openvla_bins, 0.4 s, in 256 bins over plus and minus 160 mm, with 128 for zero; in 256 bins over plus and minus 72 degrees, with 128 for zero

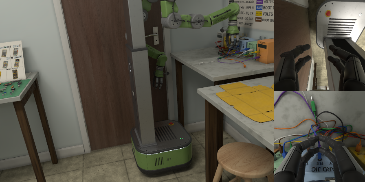R 683 -321 1746, 10 93 35, -19 -32 93, 0, tips 18 -6 146, 18 4 147, -18 3 144, -18 -5 144. L 169 -38 2077, -14 94 30, 19 33 -93, 50, tips 18 33 146, 18 -33 146, -18 -33 146, -18 33 146. Base. Camera 1305, -10 -93 -35

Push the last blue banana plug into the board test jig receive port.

134 127 128 128 128 128 0 128 134 123 128 121 120 128 122 122 128 135 121 128 128 128 128 128 128 102 128 128 128 128 128 128 128 128 128 128 128 128 128 128 128
